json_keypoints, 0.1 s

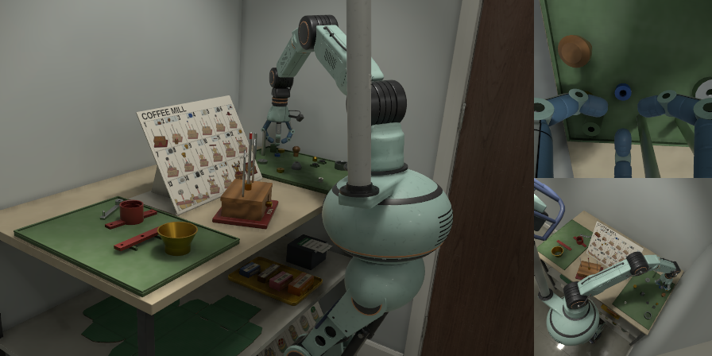R 502 -367 59, 0 0 -100, 44 90 -1, 34, tips 0 -26 133, 22 13 133, -21 12 132. Base. Camera -533 1267 563, 52 -79 -32, -82 -56 6
{"arm": {"points": [502.5, -366.1, 178.6, 490.3, -390.9, 58.7, 514.1, -342.5, 58.4], "thumb": [0.0, -25.6, 132.9], "index": [21.5, 12.5, 132.8], "middle": [-21.2, 12.2, 132.4]}, "base": [0.0, 0.0, 0.000]}

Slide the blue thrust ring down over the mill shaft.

{"arm": {"points": [502.0, -366.4, 175.3, 489.8, -391.3, 55.4, 513.6, -342.8, 55.1], "thumb": [0.0, -24.8, 132.6], "index": [21.8, 12.6, 132.9], "middle": [-20.6, 12.3, 132.5]}, "base": [-0.1, 0.3, 0.000]}
